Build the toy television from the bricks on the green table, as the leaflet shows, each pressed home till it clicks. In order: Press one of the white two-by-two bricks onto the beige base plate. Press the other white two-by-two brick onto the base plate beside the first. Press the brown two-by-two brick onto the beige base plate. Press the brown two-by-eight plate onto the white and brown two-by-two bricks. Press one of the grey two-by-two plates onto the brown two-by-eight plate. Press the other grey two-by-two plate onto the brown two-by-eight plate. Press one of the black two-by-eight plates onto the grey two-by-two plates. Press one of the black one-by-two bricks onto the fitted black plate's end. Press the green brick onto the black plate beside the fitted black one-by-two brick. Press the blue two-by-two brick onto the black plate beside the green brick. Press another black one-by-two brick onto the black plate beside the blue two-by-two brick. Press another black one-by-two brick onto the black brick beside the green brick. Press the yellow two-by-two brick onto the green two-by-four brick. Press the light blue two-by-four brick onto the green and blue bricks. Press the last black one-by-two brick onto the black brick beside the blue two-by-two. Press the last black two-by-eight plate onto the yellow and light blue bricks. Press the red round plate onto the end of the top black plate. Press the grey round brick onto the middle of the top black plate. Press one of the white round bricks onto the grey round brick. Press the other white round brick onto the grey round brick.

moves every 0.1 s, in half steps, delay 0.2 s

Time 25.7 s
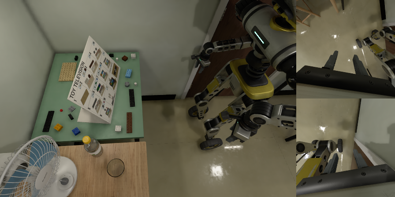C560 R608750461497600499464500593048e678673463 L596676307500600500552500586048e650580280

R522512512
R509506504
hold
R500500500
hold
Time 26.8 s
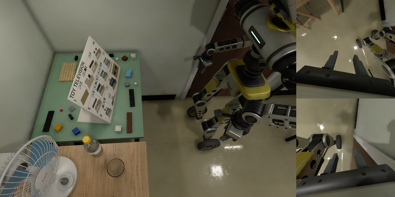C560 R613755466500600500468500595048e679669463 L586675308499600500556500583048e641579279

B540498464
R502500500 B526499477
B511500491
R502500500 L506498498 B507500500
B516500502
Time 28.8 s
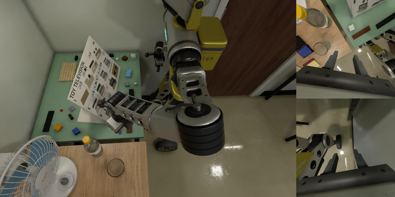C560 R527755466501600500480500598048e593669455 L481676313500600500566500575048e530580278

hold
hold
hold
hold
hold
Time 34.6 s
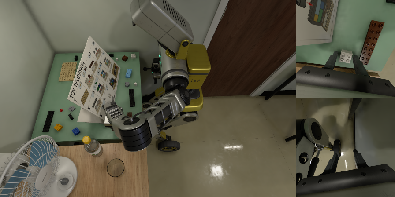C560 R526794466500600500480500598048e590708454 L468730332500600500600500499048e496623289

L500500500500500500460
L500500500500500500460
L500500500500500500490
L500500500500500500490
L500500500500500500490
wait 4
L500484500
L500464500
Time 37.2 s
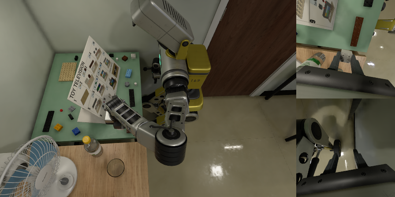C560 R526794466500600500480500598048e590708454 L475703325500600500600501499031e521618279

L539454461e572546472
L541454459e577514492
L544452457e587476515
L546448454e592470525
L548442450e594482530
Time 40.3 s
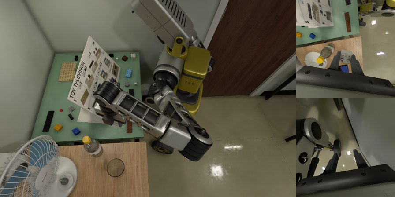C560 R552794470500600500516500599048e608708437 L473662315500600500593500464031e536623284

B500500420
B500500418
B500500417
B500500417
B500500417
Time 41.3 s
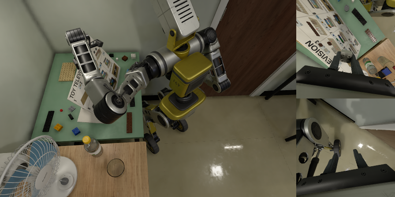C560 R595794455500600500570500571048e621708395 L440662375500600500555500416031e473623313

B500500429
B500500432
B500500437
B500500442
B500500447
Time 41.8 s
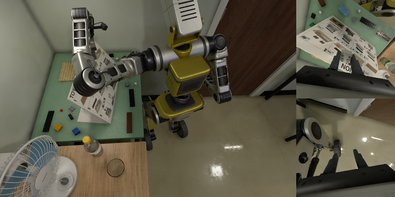C560 R609794440500600500587500549048e617708376 L438662407500600500529500404031e452623338

B500500453
B500500459
B500500465
B500500471
L498500498 B500500478
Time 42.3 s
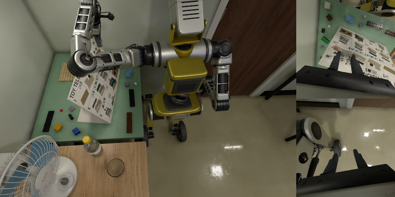C560 R617794428500600500595500531048e612708363 L442662428500600500510500401031e443623358

B500500485
R500500502 B500500492
hold
hold
hold
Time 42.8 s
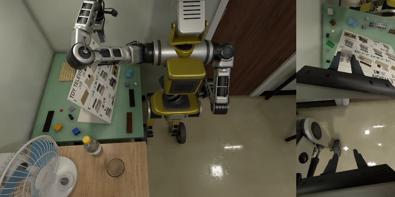C560 R619794423500600500597500524048e609708359 L445662436500600500503500400031e440623366

L490488501500494500500
L476474501500486500500
L461464505500478500500
L444462509500472500500
L424466511500466500500
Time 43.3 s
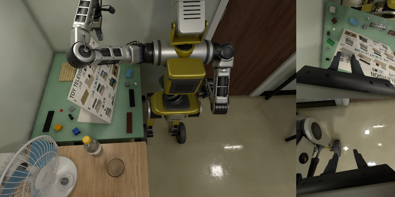C560 R619794423500600500597500524048e609708359 L440657437500600501513501401031e441621367

L408474509500462500500
L399492502500460502500e496486520
L396510496500458502500e494494515
L399530488500456502500e490504513
L403548482500458502500
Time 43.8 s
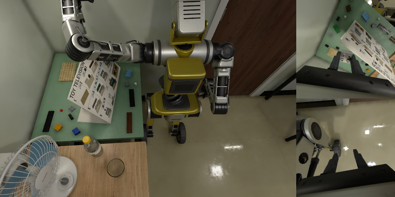C560 R619794423500600500597500524048e609708359 L418652438501600501543500410031e440618371

L412560479500458502500
L420570478502458502500
L430578478502458502500
L438584476500458500500
L444590477500456500500
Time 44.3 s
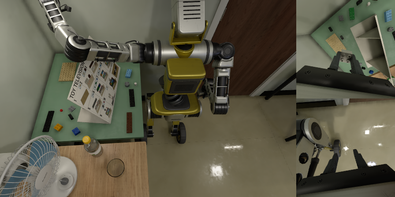C560 R619794423500600500597500524048e609708359 L394667432500600501575501434031e436621374

L450594478500456500500
L458596477500458500500
L464598478500458502500
L470600480500458502500
L476600483500460500500
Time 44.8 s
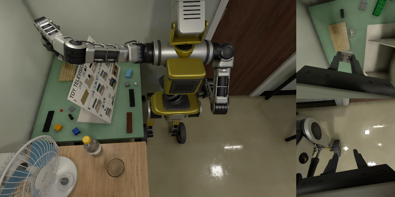C560 R619794423500600500597500524048e609708359 L380692426500600501595500470031e432628375

L484592486500462500500
L489582489500468500500
L495564493500478500500
L498548498500488502500
L500534500500494502500
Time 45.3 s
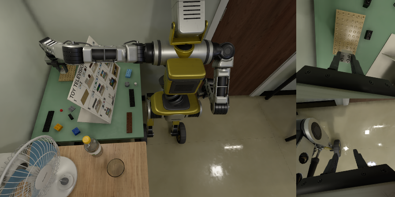C560 R619794423500600500597500524048e609708359 L375719421500600501600500506031e427635380

L500524500
L500514500
hold
hold
hold
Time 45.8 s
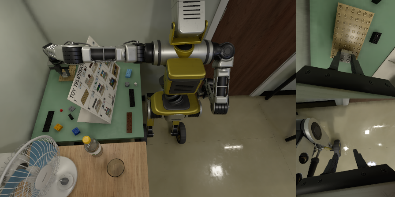C560 R619794423500600500597500524048e609708359 L375725421500600501600500508031e426637382

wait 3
L498504500
L496508500
L498510500
L500508500
L500508500
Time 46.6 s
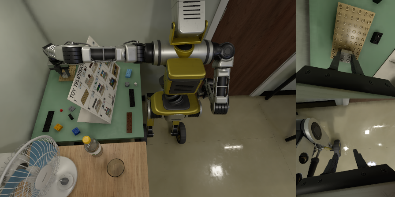C560 R619794423500600500597500524048e609708359 L374726421500600501600500508031e426637382

L500508500
L500512500
L500516500500500498500
L500520500
L500522500
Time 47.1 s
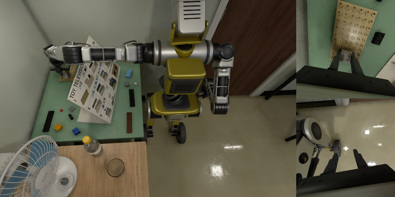C560 R619794423500600500597500524048e609708359 L375727421499600501600501508031e425638383

hold
L500518500
L500510500
L500502500500502500500
L500500500
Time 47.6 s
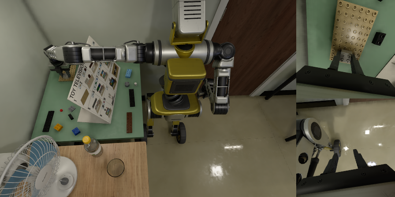C560 R619794423500600500597500524048e609708359 L375728421500600501600500508031e425639383

hold
hold
L500500500500500500525
hold
hold
hold
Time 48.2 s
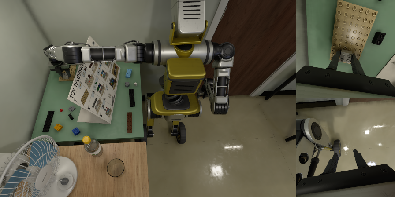C560 R619794423500600500597500524048e609708359 L374728421500600501600500508051e425638383

L500490500
L500474500
L500456500
L504440502e513484479
L511424505
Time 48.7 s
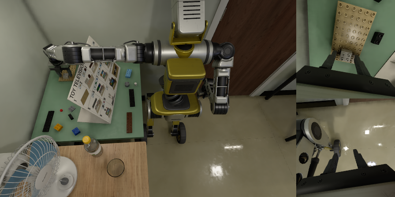C560 R619794423500600500597500524048e609708359 L375726421500600500600500508056e426637382

L521412509500502500500
L529406512500506500500
L535404514500506500500
L540404517500508498500
L546404518500510498500
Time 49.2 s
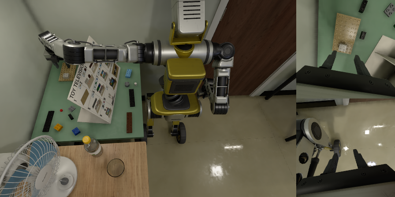C560 R619794423500600500597500524048e609708359 L379704423499600501600501506056e431630376

L550408518500512500500
L554410517500514500500
L560414517500516498500
L567420516500520498500
L575428517500524500500e522484485
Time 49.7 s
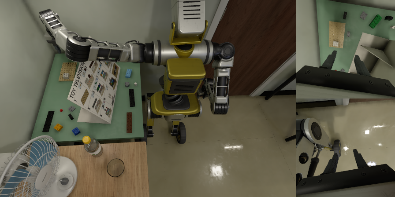C560 R619794423500600500597500524048e609708359 L392678428499600501600501495056e438620372

L581436516500528500500e508506481
L589450517500532498500e504510482
L596468520500532498500
L602488524500528500500
L601506528500526498500e492510501
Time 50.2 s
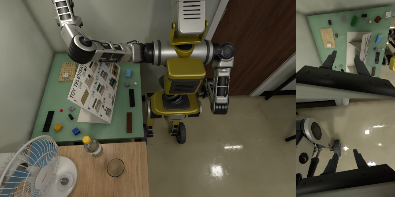C560 R619794423500600500597500524048e609708359 L413659433499600501596501471056e443617368

L599520530500522498500e475524511
L597532534500518498500
L594542536500518498500
L590550539500518498500
L586556541500520498500
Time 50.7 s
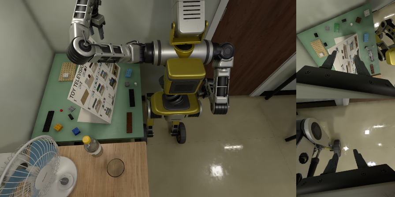C560 R619794423500600500597500524048e609708359 L440661440499600500587501450056e441619369

L580564542500524498500
L573570545502528496500e471500577
L567576546502534496500e471502589
L559578547500540498500e474504600
L551578548500542498500e484502603
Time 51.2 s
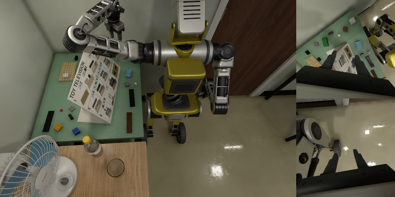C560 R619794423500600500597500524048e609708359 L462677451499600500574501433056e434617385

L544578550500546498500e496498604
L542580549502550498500e509494606
L543580547502550498500e519494607
L537576543500546496500e524500600
L530572536500538496500e524508587
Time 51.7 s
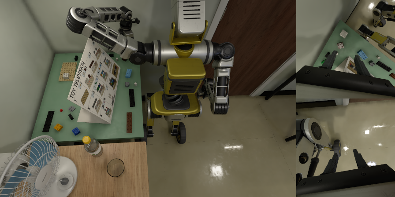C560 R619794423500600500597500524048e609708359 L476698463499600500540500408056e432616414

L519566522502524498500
L511554511502512498500
L503538506
L500524504500502498500
hold
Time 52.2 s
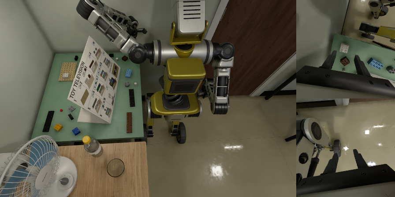C560 R619794423500600500597500524048e609708359 L483716471500600500512500401056e437617435

hold
hold
L500514500
L502530500
L502538500
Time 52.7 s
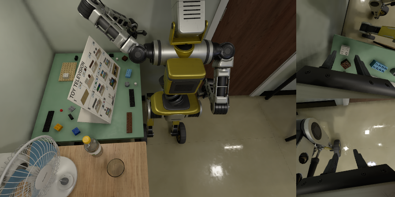C560 R619794423500600500597500524048e609708359 L483719471500600500511500401056e438619437

L500540500
L500532500
L500522500
L500510500
hold
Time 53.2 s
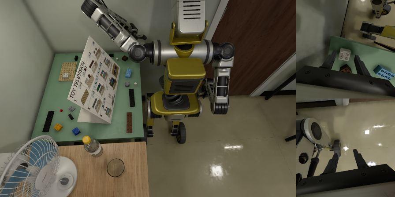C560 R619794423500600500597500524048e609708359 L483728471500600500511500401056e439622444

hold
L500500500502500500460
L500500500500500500460
L500500500500500500465
L500500500
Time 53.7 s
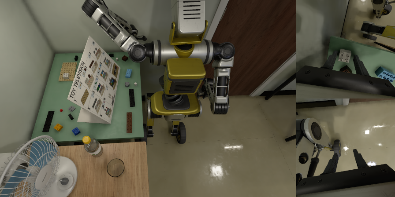C560 R619794423500600500597500524048e609708359 L483729471500600500511500401035e440623445

hold
hold
hold
Le517486508
Le531472514
Le531472512
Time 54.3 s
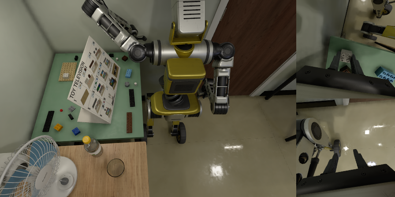C560 R619794423500600500597500524048e609708359 L483729471500600500511500401031e440623445

hold
hold
L500482500e488500484
L500462500498498502500e472502466
L494444497e456508446
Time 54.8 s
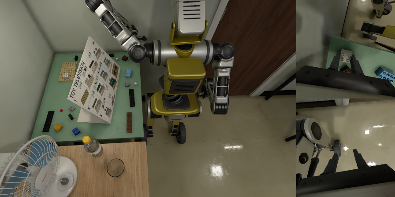C560 R619794423500600500597500524048e609708359 L483729471500600500511500401031e445618447

L484432498500498500500e454504430
L464420496500496500500e456500412
L445416491500494502500
L431418490500492502500
L421424488500490500500
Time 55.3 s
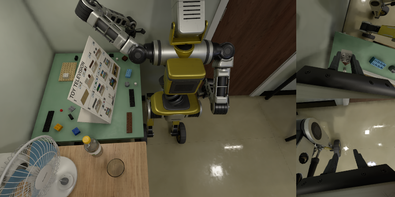C560 R619794423500600500597500524048e609708359 L479713471500600500513500401031e434619430

L413430488498488500500
L409436485498486502500
L407440485498484502500e498508433
L403444486500482502500
L397450486500478504500
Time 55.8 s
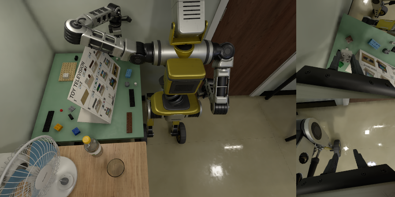C560 R619794423500600500597500524048e609708359 L458693467501600500522500403031e425627403

L393456485498476502500
L391462485500472502500
L391470481500468502500
L390482475500462502500
L391494469500454502500
